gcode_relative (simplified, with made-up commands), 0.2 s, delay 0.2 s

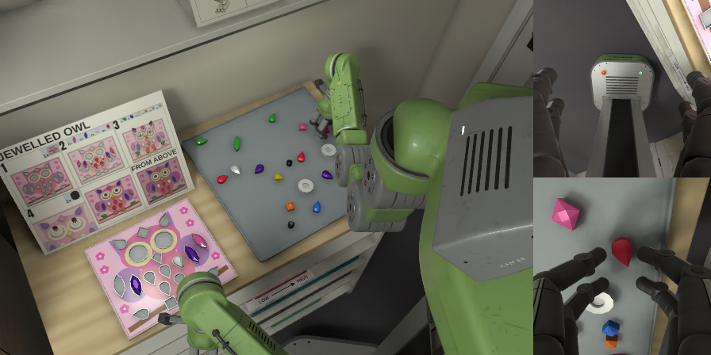R 149 -686 31, 0 0 -100, -78 -62 0, 30, tips 18 -23 147, 18 23 147, -18 23 146, -18 -23 146. L 388 6 135, 0 0 -100, 0 -100 0, 126, tips 18 74 147, 18 -74 147, -18 -74 147, -18 74 147. Base. Camera 291 284 1224, 2 -54 -84, -99 -11 5

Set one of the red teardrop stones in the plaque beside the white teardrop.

T1 G91 G1 X0.1 Y-0.3 Z-1.3 A0.0 B0.0 C0.0 S30.2
